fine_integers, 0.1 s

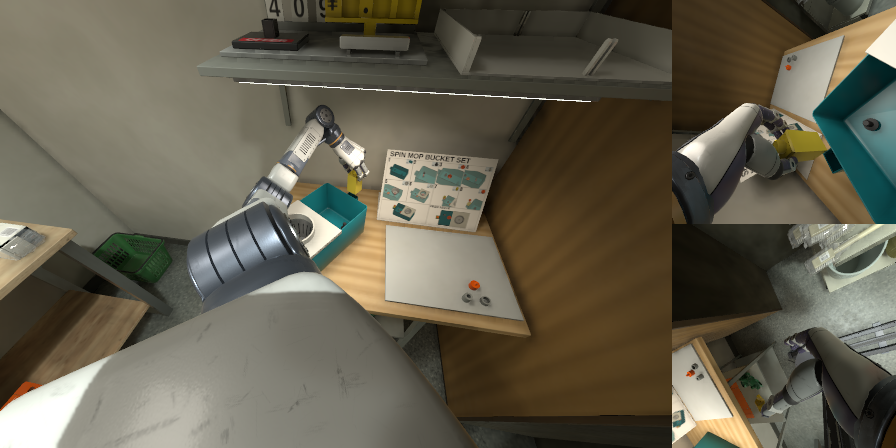R 304 -328 214, 33 86 -40, 19 -47 -86, 96, tips 15 -12 123, 21 106 124, 4 106 125, -13 107 122, -28 104 102. L 466 632 251, 36 13 -92, -36 93 -1, 35, tips 15 -21 124, 24 -71 125, 6 -71 125, -10 -43 56, -22 -42 51. Base. Head 62 49. Camera 87 69 752, 31 58 -76, 88 -47 0
30442,-32752,21393,-20119,85,-4652,9600,1496,-1195,12309,2111,10564,12424,396,10618,12530,-1254,10668,12163,-2814,10436,10223,46563,63185,25142,-5041,27013,902,3466,1492,-2118,12431,2386,-7069,12512,582,-7099,12511,-1050,-4258,5586,-2202,-4176,5091,0,0,0,10820,8568

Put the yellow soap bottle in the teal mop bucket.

30425,-32773,21390,-20119,85,-4654,9600,1493,-1193,12310,2112,10562,12425,394,10616,12531,-1256,10666,12164,-2815,10434,10224,46811,65552,24746,-4778,26999,947,1964,1626,-4212,11922,2270,-6035,12253,612,-6041,12141,-1072,-4283,5555,-2131,-4091,5149,-1,6,2,10808,8568
